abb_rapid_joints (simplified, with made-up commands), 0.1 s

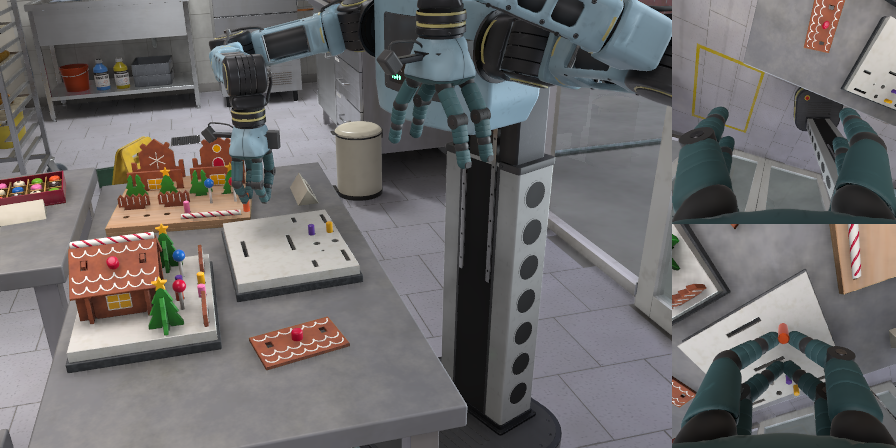R joints 76 38 -81 112 -101 95 30, 416 -101 110, 0 -1 -100, -73 -68 0, 6, tips 18 -11 131, 19 11 131, -19 5 130, -19 -6 130. L joints 109 80 -79 120 -72 113 -46, 358 328 300, 0 0 -100, 0 -100 0, 112, tips 19 66 131, 19 -66 131, -19 -66 131, -19 66 131. Torso joints 678. Base. Camera 916 945 563, -49 -77 -41, -83 56 -4
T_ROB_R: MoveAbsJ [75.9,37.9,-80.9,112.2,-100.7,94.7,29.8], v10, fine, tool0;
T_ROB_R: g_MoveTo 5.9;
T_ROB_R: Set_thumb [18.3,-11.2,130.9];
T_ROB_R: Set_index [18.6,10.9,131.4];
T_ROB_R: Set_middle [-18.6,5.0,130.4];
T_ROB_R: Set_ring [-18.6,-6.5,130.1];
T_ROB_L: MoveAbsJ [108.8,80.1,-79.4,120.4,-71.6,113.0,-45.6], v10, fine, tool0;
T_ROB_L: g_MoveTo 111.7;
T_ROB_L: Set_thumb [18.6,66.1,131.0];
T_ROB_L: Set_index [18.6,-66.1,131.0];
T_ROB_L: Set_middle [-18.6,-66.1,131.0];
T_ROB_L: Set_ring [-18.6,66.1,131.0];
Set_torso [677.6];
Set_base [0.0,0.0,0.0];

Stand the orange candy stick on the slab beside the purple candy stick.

T_ROB_R: MoveAbsJ [75.2,27.6,-83.0,114.1,-101.9,95.5,35.4], v500, fine, tool0;
T_ROB_R: g_MoveTo 0.0;
T_ROB_R: Set_thumb [18.4,-1.7,127.3];
T_ROB_R: Set_index [16.6,-4.1,125.5];
T_ROB_R: Set_middle [-18.6,-6.2,125.1];
T_ROB_R: Set_ring [-18.6,4.7,124.8];
T_ROB_L: MoveAbsJ [108.8,80.2,-79.4,120.5,-71.5,113.0,-45.6], v10, fine, tool0;
Set_base [0.0,0.1,0.0];
